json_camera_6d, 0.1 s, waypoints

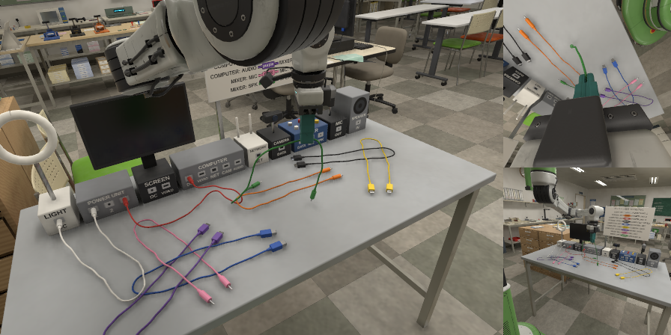R 126 -70 728, 6 85 52, -2 53 -85, 3. Base. Camera 1371, -7 -85 -53
{"arm": {"position": [0.126, -0.070, 0.728], "rotation": [0.998, -0.045, -0.049, -0.018, 0.527, -0.850], "gripper": 0.003}, "base": [0.000, 0.000, 0.000]}

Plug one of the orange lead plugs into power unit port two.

{"arm": {"position": [0.119, -0.047, 0.743], "rotation": [0.997, -0.069, -0.018, 0.021, 0.523, -0.852], "gripper": 0.000}, "base": [0.000, 0.000, 0.000]}
